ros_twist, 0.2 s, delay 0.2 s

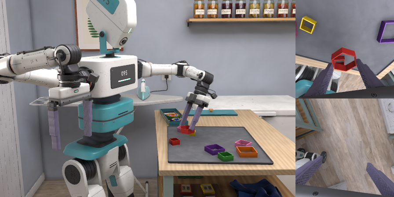R 308 -522 1096, 0 0 -100, 0 -100 0, 128. L 385 199 957, -22 -39 -89, 86 -50 1, 67. Base. Camera 975 -1213 1418, -49 85 -21, 87 50 -1

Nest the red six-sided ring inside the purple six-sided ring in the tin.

right_twist: {linear: {x: 0.000, y: 0.000, z: 0.000}, angular: {x: 0.00, y: 0.00, z: 0.00}}
right_gripper: {position: 0.128}
left_twist: {linear: {x: -0.150, y: 0.228, z: -0.003}, angular: {x: 0.00, y: 0.00, z: -0.32}}
left_gripper: {position: 0.063}
cmd_vel: {linear: {x: 0.000, y: 0.000}, angular: {z: 0.00}}
